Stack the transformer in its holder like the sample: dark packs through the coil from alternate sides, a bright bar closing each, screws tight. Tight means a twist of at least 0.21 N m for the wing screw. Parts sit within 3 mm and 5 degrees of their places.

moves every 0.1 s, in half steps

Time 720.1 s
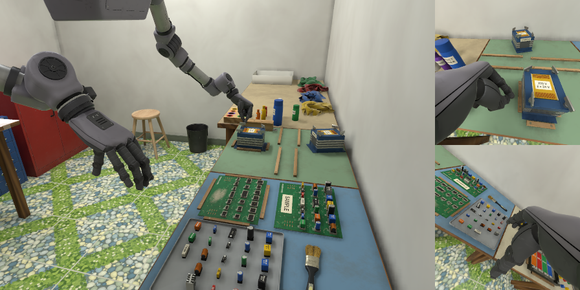C523 R448569378500600500596500473096t515488623i526605624m505606625r484606622l460602603e353487365 L532610578496586448402487486000t508454621i520453624m505456568r488458560l473461555e445523588

R497454499e511442483 L500454500e501454502
R499460498e491466512 L502458499e504458499
R500472500e488484519 L500472500e503472497
Re495494508
L499500498
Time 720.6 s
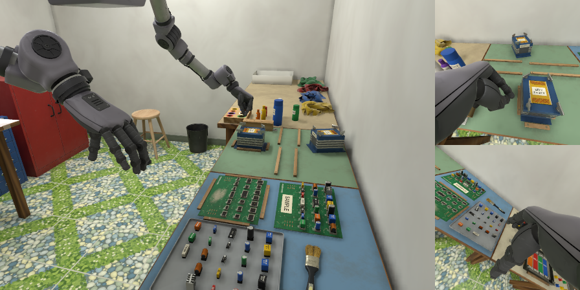C523 R448561378500600500596500473096t515488623i526605624m505606625r484606622l460602603e353478366 L532602578496586448402487486000t508454621i520453624m505456568r488458560l473461555e446514587

hold
hold
hold
Lt499501500
Lt518494498i502478505m500502510r500501503
Lt538482489i505444501m500490538r501502522l501502509
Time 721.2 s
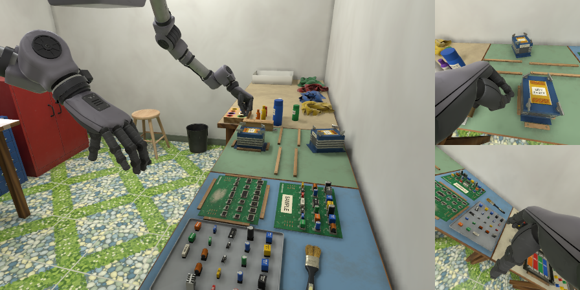C523 R448561378500600500596500473096t515488623i526605624m505606625r484606622l460602603e353478366 L532602578496586448402487486000t517452621i521441628m505458574r489459562l473461555e446514588

Lt546469475i508418482m500446557r499475553l499492535
Lt533459463i508428469m500399531r494422551l491454548
Lt510460462i505458473m500401496r491400517l483418522
Lt496472475i502483485l485429500
Lt493487490m500489492r497469483
